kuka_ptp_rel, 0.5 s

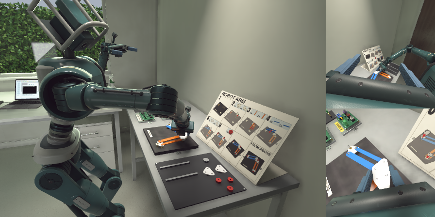R joints 94 33 -123 92 -78 18 -12, 543 -56 44, 32 58 -74, 88 -48 1, 46. L joints 5 57 56 132 -56 71 -15, 304 278 453, 59 -81 -7, -81 -58 -12, 110. Torso joints 374. Base. Camera 170 -864 523, 28 89 -36, 96 -29 2

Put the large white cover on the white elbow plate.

R: PTP_REL {A1 0.12, A2 -0.01, A3 -0.17, A4 0.15, A5 -0.32, A6 -0.34, A7 0.34}
R: GRIP(61.3)
L: PTP_REL {A1 0.02, A2 -0.04, A3 0.15, A4 0.04, A5 0.06, A6 0.08, A7 0.06}
